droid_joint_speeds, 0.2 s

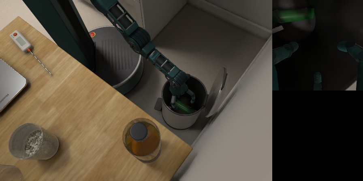R joints 48 49 27 10 -86 24, 461 -422 293, 19 -41 -89, 21 -87 44, 93, tips 0 -55 153, 48 28 153, -47 27 152. Torso joints 191. Camera 297 -823 1412, -7 41 -91, 99 -9 -12

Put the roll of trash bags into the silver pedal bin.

[0.00, 0.01, -0.03, 0.00, 0.02, 0.00, 0.37, 0.000, 0.000, 0.000, 0.000, 0.000, 0.000, 0.000, 0.000, 0.000, 0.085]
